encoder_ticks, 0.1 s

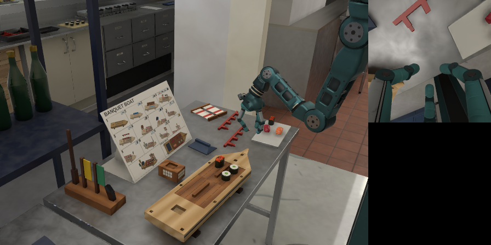R joints 18 6 114 25 -97 143, 406 -65 125, -15 -1 -99, -87 -48 13, 45, tips 0 -31 153, 27 15 153, -27 16 153. Torso joints 766. Base. Camera -26 1218 831, 46 -76 -46, -85 -53 2
2253,2113,3341,2338,941,3674,45,0,-31,153,27,15,153,-27,16,153,766,0,0,2048

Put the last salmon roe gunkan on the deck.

2368,2157,3269,2361,945,3616,46,0,-31,153,27,16,153,-27,16,153,766,0,0,2048
